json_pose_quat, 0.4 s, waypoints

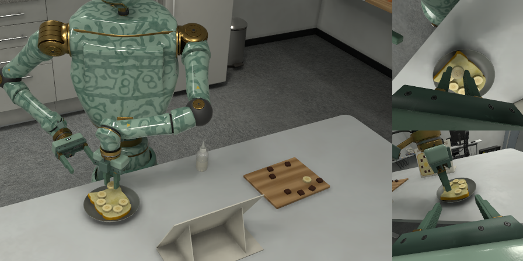R 328 -142 84, 78 55 -31, 58 -82 1, 80. L 406 -39 65, 0 -1 -100, 54 84 -1, 28. Base. Camera 1758 69 1176, -83 10 -55, 9 99 6
{"right": {"position": [0.328, -0.142, 0.084], "rotation": [0.177, -0.769, -0.247, -0.562], "gripper": 0.080}, "left": {"position": [0.406, -0.039, 0.065], "rotation": [0.000, -0.280, -0.960, 0.006], "gripper": 0.028}, "base": [0.000, 0.000, 0.000]}

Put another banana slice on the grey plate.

{"right": {"position": [0.329, -0.142, 0.084]}, "left": {"position": [0.407, -0.040, 0.048], "rotation": [0.001, -0.274, -0.962, 0.006], "gripper": 0.027}}
